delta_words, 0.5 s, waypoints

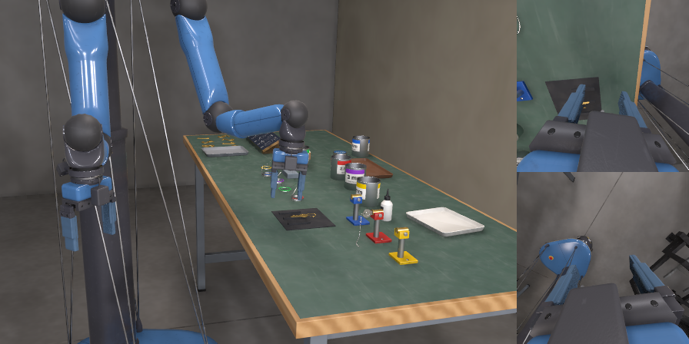R -348 445 1072, 0 100 0, -50 0 -87, 94. L 83 466 1440, -8 100 -4, -100 -8 0, 63. Base. Camera 1427, 0 27 96, 100 -1 0

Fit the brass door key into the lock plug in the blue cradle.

R right 0 L right 45 down 13 away 66 tipnear 4 cw 35 close 14 B500500500
